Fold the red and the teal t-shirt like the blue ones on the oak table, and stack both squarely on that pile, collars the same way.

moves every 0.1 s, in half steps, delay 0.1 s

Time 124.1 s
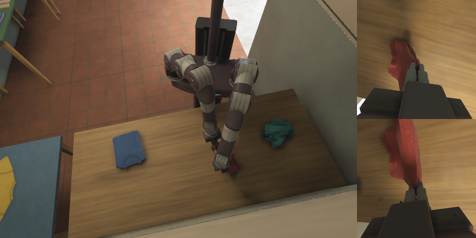C564 R532780343517598490404514476008e510662375 L542781307513599503404514476008e548674349

R512440503500492500500 L521438507500492500500
R508440504498492501500 L519440508500492500500
R497442500498490501500 L511440507500490500500
R486448498498486501500 L499444506501486502500
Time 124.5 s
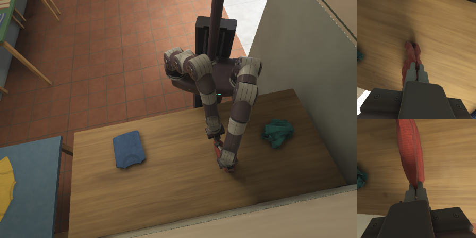C564 R535768343518598489405514472008e509651380 L546770307513599504405513472008e552663353

R478448495498484501500 L495446504501484502500
R478448495500484503500 L495448504501484502500
R479448496500484503500 L497448505501482504500
R479450496500484503500 L499448506501482504500
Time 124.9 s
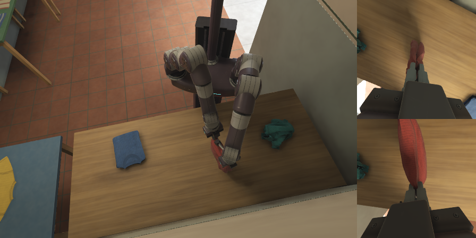C564 R530755342517598491409512460008e504644385 L545756308511599506409512460008e554655356

R481448495500482503500 L499448506502484503500
R477450493498482501500 L495450504501484504500
R465466492498480504500 L485466504499480506500
R454482488496476508500 L475480507498476507500
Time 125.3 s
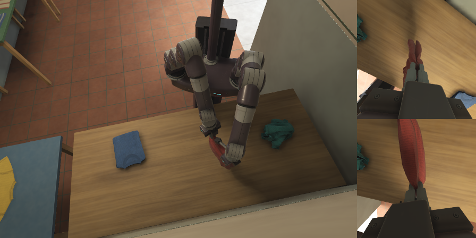C564 R525744340516598492415510448008e499638389 L545746308506600507415509448008e556649360

R449488484493474508500 L471486508495474509500
R448488486493474508500 L472488510495474509500
R449488487495474509500 L473488511495474509500
R449488487493474511500 L473486508496474511500
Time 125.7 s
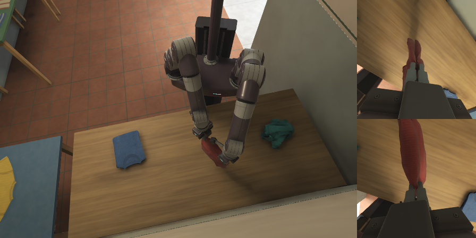C564 R514742337512599491427503432008e494636389 L539743310499600505427502432007e556647362

R449488487493474511500 L473486508498474510500
R449488484495474509500 L471488508496474508500
R452492482495476507500 L470492511495474507500
R454498481494476505500 L469496512494474505500
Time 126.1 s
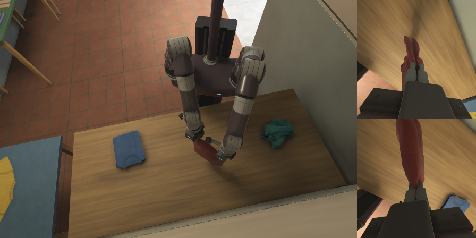C564 R504740334507599489440496420008e489635390 L534741311492600501440496420007e555644366

R455500482493474503500 L468498511493474503500
R455498482493474503500 L468498511493474503500
R455498479494474505500 L467498513495474504500
R455498479494474505500 L469498512495474504500
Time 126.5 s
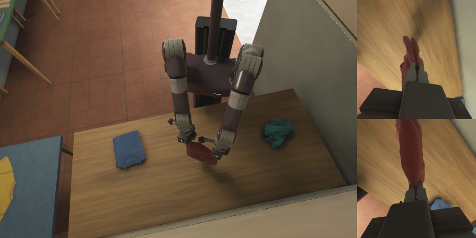C564 R494740329507599486457491410008e485636388 L527741313490599494457490410007e553642369

R457498481493474503500 L469498512494474502500
R458498483493476503500 L472498513494474502500
R474500493497484502500 L483498508497484502500
R493498501 L495498504498496501500
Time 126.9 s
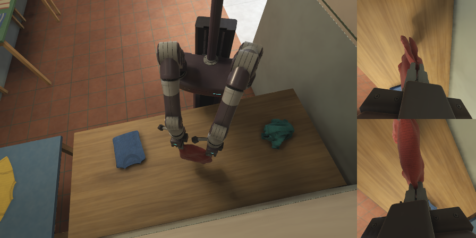C564 R483740324507598483477485404008e480637386 L519741316489599488478486404007e550641372

R501498502
hold
R501498502
L500498503
